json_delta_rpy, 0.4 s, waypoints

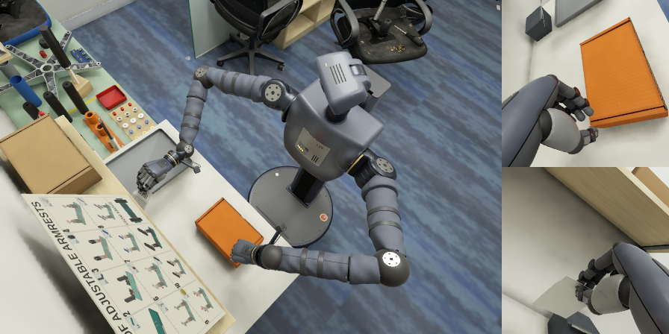R 637 -340 910, 84 6 -53, 53 4 85, 0, tips 15 42 123, 22 52 125, 5 54 125, -12 49 120, -28 50 109. L 519 94 899, -4 12 -99, -32 94 12, 16, tips 15 -31 124, 21 -62 125, 4 -62 125, -13 -63 122, -27 -65 109. Base. Camera 722 204 2015, -36 -28 -89, -71 70 7

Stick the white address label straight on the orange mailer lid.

{"right": {"position": {"x": -67.1, "y": 128.4, "z": 13.6}, "rotation": {"roll": 0.0, "pitch": 0.1, "yaw": -1.2}, "thumb": {"thumb_x": 1.5, "thumb_y": 12.9, "thumb_z": -5.2}, "index": {"index_x": -1.3, "index_y": -9.5, "index_z": -4.0}, "middle": {"middle_x": 0.1, "middle_y": -3.8, "middle_z": -1.8}, "ring": {"ring_x": 0.1, "ring_y": -0.8, "ring_z": -0.2}, "little": {"little_x": -0.1, "little_y": -0.1, "little_z": 0.0}}, "left": {"position": {"x": 0.0, "y": 0.1, "z": -0.4}, "grip": 0.16, "thumb": {"thumb_x": 0.2, "thumb_y": 0.4, "thumb_z": 0.5}, "index": {"index_x": 0.0, "index_y": -0.2, "index_z": 0.1}, "middle": {"middle_x": 0.0, "middle_y": 0.0, "middle_z": 0.4}, "ring": {"ring_x": 0.0, "ring_y": 0.1, "ring_z": 0.0}, "little": {"little_x": -0.1, "little_y": 0.1, "little_z": 0.0}}, "base": {"forward": -0.1, "left": 0.0, "turn_left": 0.0}}
